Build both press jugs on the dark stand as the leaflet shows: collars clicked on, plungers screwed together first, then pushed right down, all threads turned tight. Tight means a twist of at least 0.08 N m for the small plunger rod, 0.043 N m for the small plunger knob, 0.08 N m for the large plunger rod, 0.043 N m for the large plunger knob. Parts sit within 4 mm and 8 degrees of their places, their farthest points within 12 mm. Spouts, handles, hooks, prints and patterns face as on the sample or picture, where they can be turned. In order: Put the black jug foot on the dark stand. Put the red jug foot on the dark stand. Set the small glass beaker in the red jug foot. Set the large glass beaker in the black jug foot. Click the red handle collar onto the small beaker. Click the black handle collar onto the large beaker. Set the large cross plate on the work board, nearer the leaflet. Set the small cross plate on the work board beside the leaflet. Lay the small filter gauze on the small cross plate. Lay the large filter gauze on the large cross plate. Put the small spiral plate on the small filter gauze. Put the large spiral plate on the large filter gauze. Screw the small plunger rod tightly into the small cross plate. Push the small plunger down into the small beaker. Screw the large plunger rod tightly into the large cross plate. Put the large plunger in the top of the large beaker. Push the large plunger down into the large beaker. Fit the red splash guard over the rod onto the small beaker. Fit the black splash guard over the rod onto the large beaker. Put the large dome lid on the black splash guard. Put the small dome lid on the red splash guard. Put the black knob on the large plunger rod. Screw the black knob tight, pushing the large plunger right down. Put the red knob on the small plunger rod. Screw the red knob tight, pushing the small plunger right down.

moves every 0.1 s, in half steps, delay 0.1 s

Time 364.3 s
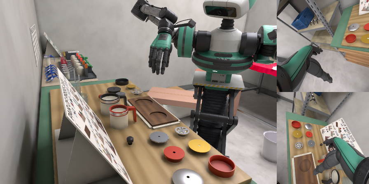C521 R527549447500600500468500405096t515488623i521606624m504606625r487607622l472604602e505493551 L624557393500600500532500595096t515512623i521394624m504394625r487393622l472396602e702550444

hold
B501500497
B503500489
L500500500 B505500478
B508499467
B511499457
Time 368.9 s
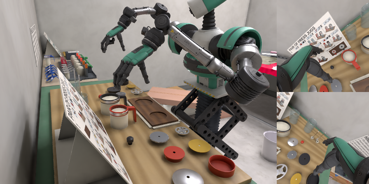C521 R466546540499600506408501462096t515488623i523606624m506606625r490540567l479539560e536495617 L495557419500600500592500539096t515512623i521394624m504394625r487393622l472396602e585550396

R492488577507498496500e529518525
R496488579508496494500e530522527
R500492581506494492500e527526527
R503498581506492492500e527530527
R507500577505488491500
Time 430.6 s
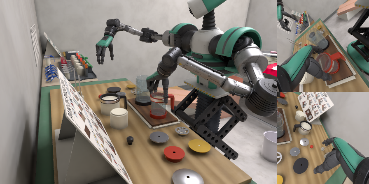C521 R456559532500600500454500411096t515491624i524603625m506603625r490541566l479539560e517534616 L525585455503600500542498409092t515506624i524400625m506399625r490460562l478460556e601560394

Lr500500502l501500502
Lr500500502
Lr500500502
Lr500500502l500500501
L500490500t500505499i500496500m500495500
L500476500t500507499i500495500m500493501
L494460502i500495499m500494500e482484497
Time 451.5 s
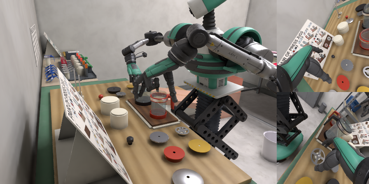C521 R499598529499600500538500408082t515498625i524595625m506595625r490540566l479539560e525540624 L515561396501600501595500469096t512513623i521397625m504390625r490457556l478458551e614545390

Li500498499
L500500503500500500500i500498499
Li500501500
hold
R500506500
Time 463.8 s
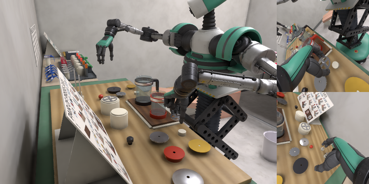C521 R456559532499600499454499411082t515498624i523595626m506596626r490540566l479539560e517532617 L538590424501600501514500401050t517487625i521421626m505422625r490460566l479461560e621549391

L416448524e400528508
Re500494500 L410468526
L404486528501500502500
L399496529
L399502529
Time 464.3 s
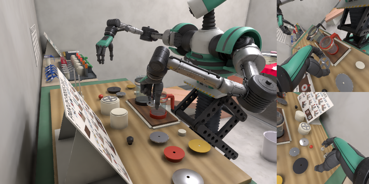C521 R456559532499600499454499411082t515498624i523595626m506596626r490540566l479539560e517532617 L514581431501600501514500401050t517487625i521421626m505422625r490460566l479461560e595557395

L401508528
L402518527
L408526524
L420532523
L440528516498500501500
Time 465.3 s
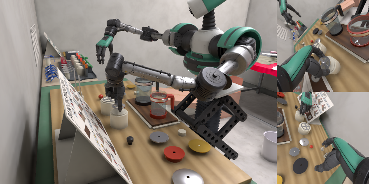C521 R456559532499600499454499411082t515498624i523595626m506596626r490540566l479539560e517532617 L481588440501600500514500401050t517487625i521421626m505422625r490460566l479461560e561556414

hold
L500508500
L502516499
L502518499
L500514500
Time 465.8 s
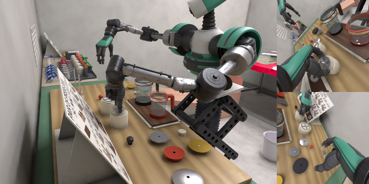C521 R456559532499600499454499411082t515498624i523595626m506596626r490540566l479539560e517532617 L481591440500600500514500401050t517487625i521421626m505422625r490460566l479461560e562557413

L501510502
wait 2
L500500500t500496500i500499500m500503500
Lt500499500m500501500
Lt500501500m500499500
Lt500501500i500499500m500498500
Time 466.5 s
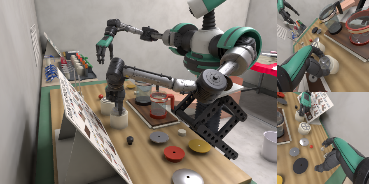C521 R456559532499600499454499411082t515498624i523595626m506596626r490540566l479539560e517532617 L481592440500600500514500401051t517488625i521420626m505422625r490460566l479461560e562558414

Lt500502500i500498500m500497500
Lt500502500i500497500m500497500
Lt500505500i500493500m500493500
Lt499505499i501493499m501493500
Lt498503499i502496499
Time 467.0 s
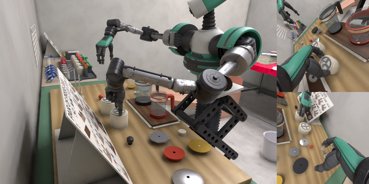C521 R456559532499600499454499411082t515498624i523595626m506596626r490540566l479539560e517532617 L481593440500600500514500401061t517492625i521415626m505416625r490460566l479461560e562558414

hold
Li502500500m501499500
hold
hold
R505506503503506497500t500504500i500498500m500497500 L500482500
R511514509506514495500t500510500i500492500m500491500 L503466497500498500500
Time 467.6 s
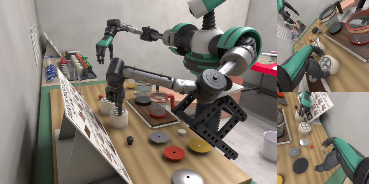C521 R456560532499600500454499411082t515498624i523595626m506596626r490540566l479539560e517532617 L481592440501600500514500401066t515494624i524413626m506412625r490460566l479461560e562558414

R520524517511526491500t500512500i500490500m500488500 L511450488500490500500
R528534524514536488500t500512500i500490500m500488500 L521446475500482500500
R533544527517544486500t500511500i500490500m500488500 L537448451500466500500e554492449
R537552532520550483500t500510500i500490500m500488500 L552456431500452500500e582496436
R539554535520552481500t500509500i500489500m500487500 L558462420500444500500e595496439
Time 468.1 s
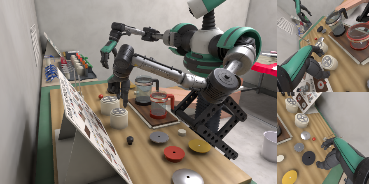C521 R463569539512599510430515430050t515515624i523580626m506579626r490540566l479539560e520532619 L487580432500600499532499405066t515494624i524413626m506412625r490460566l479461560e568555407

R539554538518554477500t500509500i500487500m500489500 L560462422503442500500e597492448
R539554538514556476500t500509500i500493500m500494500 L560460422503442500500
R538556539511556473500t500503500i500494500m500497500 L560460422500444500500
R536554540508554472500t500504500 L560460422499444498500
R536554540507552474500t500502499i500496499m500497499 L556462424502444499500
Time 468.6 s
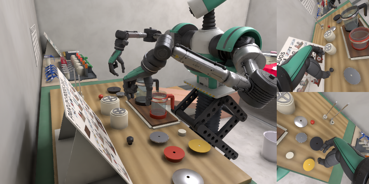C521 R474583549539592509412540475026t515526625i523567626m506566626r490540566l479539560e523534622 L503569411500600500576500435066t515494624i524413626m506412625r490460566l479461560e594552394

R534548534504548476500t500509498i500494498m500495498r500500498l500500498 L550466432502450499500
R528542531502540480500t500501500i500500499m500500499r499500500l501500500 L543470443500458500500
R519532523501530486500m500502501 L532478457499470498500
R513520515499520490500i500503501m500503501r500500501l500500501 L521486472499480498500
R508510506501510494500 L510494487
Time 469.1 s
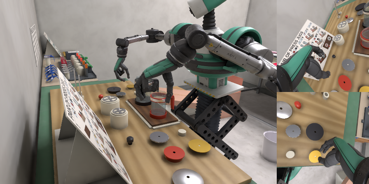C521 R482594556555583493417556508021t515529624i523565625m506565625r490540566l479539559e527535625 L514562396500600500595500468066t515494624i524413626m506412625r490460566l479461560e613545390

L502498496500498500500
hold
hold
R498514501
R498532501
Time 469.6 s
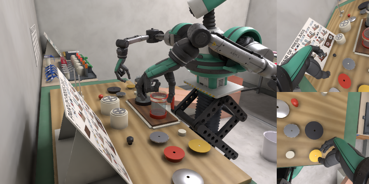C521 R483595556556582492419557511022t515528624i524565625m506566625r490540566l479539560e528535625 L515561394500600500596500471066t515494624i524413626m506412625r490460566l479461560e614544390

R500540500
R503538500
R507530499
R514520498
R517508499
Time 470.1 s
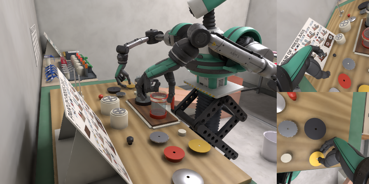C521 R483605556557582492419557511022t515528624i524565625m506566625r490540566l479539560e527537625 L515561395500600500596500470066t515494624i524413626m506412625r490460566l479461560e614544390

R517502499
hold
R504500499
hold
hold
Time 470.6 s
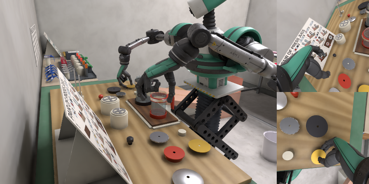C521 R486605556556582492418557511022t515528624i524565625m506566625r490540566l479539560e528537626 L515561395500600500596500470066t515494624i524413626m506412625r490460566l479461560e614544390

R498500501t500503500i500497500m500497500
R496500501t500506500i500495500m500495500
R493500501i500495500
R493500501t500505500i500495500m500495500
R493498501t500504500i500495500m500495500
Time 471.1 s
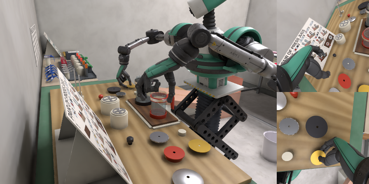C521 R485605556557582492419557511012t515534624i524561625m506561625r490540566l479539560e528537625 L515561395500600500596500470066t515494624i524413626m506412625r490460566l479461560e614545390

R493498501t500504500i500495500m500495500
Rt500505500i500494500m500495500
Rt500505500i500494500m500495500
Rt500500499m500495500
Rt500504498i499498499m500499499
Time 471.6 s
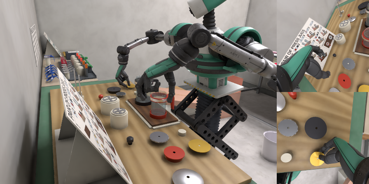C521 R484605556557582492419557511001t515538625i524554626m506554626r490540566l479539560e527537625 L515561395500600500596500470066t515494624i524413626m506412625r490460566l479461560e614544390

Rt501509497i499497498m500499498r500500498l500500498
Rt501511497i499497498m500499498r500500497l501500497
Rm500497498
Rt501507498i499496499r500500497l501501497
R500498500r500500497
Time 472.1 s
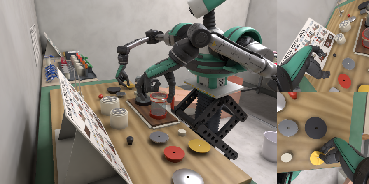C521 R484605556557582492419557511000t515541624i524553625m506554624r490540563l479539557e527537625 L515561395500600500596500470066t515494624i524413626m506412625r490460566l479461560e614544390

R500484500i499496498l500500498
R500464500i499495498r500500497l500500498
R499442493
R498430478499504498500i499497499r500501497l500501498
R496430451499508496500
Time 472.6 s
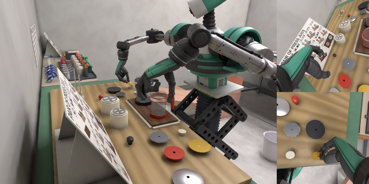C521 R484596555556582492418557511000t515541624i524552625m506553624r490540559l479540554e528536625 L515561395500600500596500470066t515494624i524413626m506412625r490460566l479461560e614545390

R494434424501512492500e440492453
R492438410499516490500i499496499r499501498l500501498e432488440
R491442406499516490500e435486437
R492452403497516490500
R492462400497516490500m500498500r500502499
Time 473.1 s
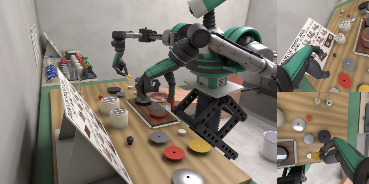C521 R482579534561578484425563520000t515541624i523552626m506553624r490542556l478541551e514534613 L515561394500600500596500470066t515494624i524413626m506412625r490460566l479461560e614544390

R494472396498516491500
R494484393498516491500
R493494391495516491500
R493500391495516491500e467496413
R493500391496516493500
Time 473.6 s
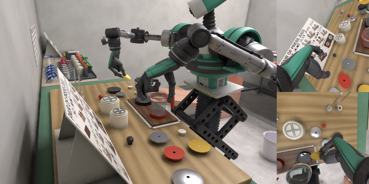C521 R480574505565571473435570529000t515541624i523552626m506553625r490543556l478541551e500533591 L515561394500600500596500470066t515494624i524413626m506412625r490460566l479461560e614545390

R493500391496516493500
R495502392496516493500
R495502392495516494500
R493502391495516494500
R493502391494516492500e506498401
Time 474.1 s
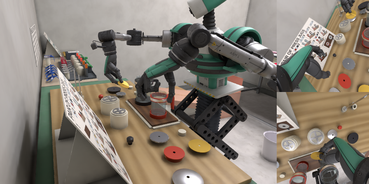C521 R479574475565565462445576535000t515541624i523552626m506553625r490543556l478541551e495533566 L515561394500600500596500470066t515494624i524413626m506412625r490460566l479461560e614545390

R494502393494516492500
R492502394493516495500
R494512403493518495500
R494526419495518494500
R496536451493514495500
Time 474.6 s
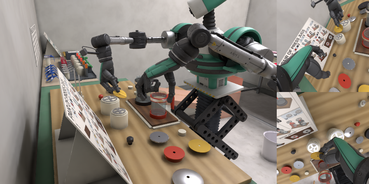C521 R477576447563559449456581539000t515541624i523552626m506553625r490543556l478541551e500533538 L515561394500600500596500470066t515494624i524413626m506412625r490460566l479461560e614545390

R497536481495510497500
R496522498
R497508503
hold
hold
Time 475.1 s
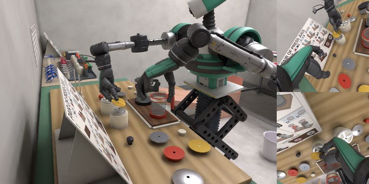C521 R476582442561556444460583539000t515541624i523552626m506553625r490543556l478541551e502537532 L515561395500600500596500470066t515494624i524413626m506412625r490460566l479461560e614545390

R500508503
R501518504
R502524506
R502522506t500506498m499497498
R501512504
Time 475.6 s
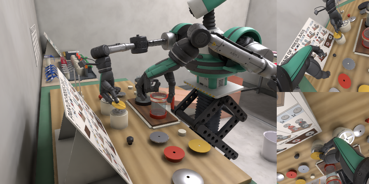C521 R477585443561556444460583539000t515541624i523552626m506553625r490543556l478541551e502539533 L515561395500600500596500470066t515494624i524413626m506412625r490460566l479461560e614545390

hold
hold
Rm500498500
R500500500
R498506501
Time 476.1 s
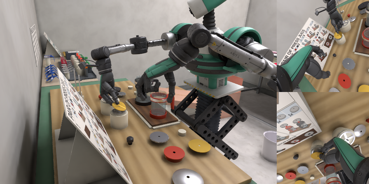C521 R477586443561556444460583539000t515541624i523552626m506552625r490543556l478541551e502540534 L515561394500600500596500470066t515494624i524413626m506412625r490460566l479461560e614545390

R498510501
R500512500
R500510500
R500506500
R500502500
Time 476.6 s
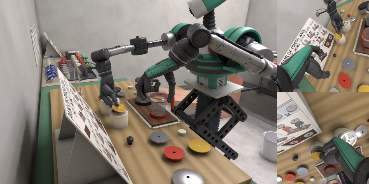C521 R476589443561556444460583539000t515541624i523552625m506552625r490543556l478541551e502541534 L515561394500600500596500470066t515494624i524413626m506412625r490460566l479461560e614545390

hold
hold
R502496499t500503499i500498499m500499499
R503492497t499500500i500499500m500501500
R503490497t500499500i500501500
